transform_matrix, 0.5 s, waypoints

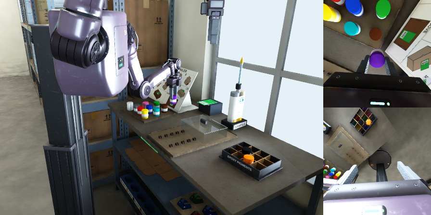R 443 28 541, 0 0 -100, 0 -100 0, 110. L 281 658 132, -1 1 -100, 44 90 0, 41. Base. Camera 368 -845 608, -10 93 -35, 99 11 1
right matrix: 1.000 0.001 -0.002 0.443 0.001 -1.000 -0.003 0.028 -0.002 0.003 -1.000 0.541; gripper: 0.110
left matrix: -0.897 0.442 -0.007 0.281 0.442 0.897 0.008 0.658 0.010 0.004 -1.000 0.132; gripper: 0.041
base: 0.000 0.000 0.000

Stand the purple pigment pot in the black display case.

right matrix: 1.000 0.001 -0.001 0.443 0.001 -1.000 -0.001 0.027 -0.001 0.001 -1.000 0.541
left matrix: -0.650 0.760 -0.007 0.421 0.760 0.650 0.006 0.519 0.009 -0.001 -1.000 0.131; gripper: 0.031
